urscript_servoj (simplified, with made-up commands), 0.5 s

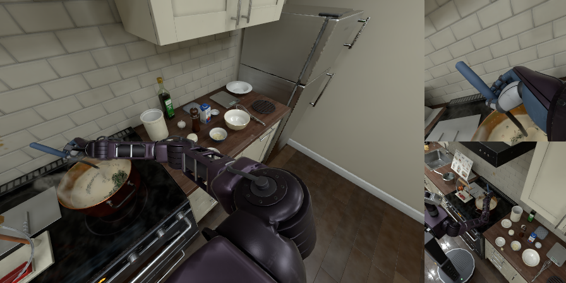R joints 59 15 -62 60 14 -22 111, 729 18 224, 44 78 -44, 89 -44 11, 13, tips 13 24 104, 18 50 105, 3 49 104, -10 47 102, -23 47 91. Torso joints 847. Base. Camera 101 -65 651, 41 -53 -74, -79 -61 0
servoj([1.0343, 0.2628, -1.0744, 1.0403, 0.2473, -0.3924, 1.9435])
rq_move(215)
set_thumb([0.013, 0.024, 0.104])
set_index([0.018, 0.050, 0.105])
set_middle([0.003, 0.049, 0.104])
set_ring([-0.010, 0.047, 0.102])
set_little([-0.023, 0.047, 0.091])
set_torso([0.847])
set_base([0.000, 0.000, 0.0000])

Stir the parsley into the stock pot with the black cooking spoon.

servoj([0.9559, 0.0578, -0.9922, 1.0896, -0.0232, -0.5773, 2.0380])
rq_move(255)
set_thumb([0.013, 0.047, 0.096])
set_index([0.017, 0.039, 0.100])
set_middle([0.004, 0.041, 0.100])
set_ring([-0.010, 0.045, 0.101])
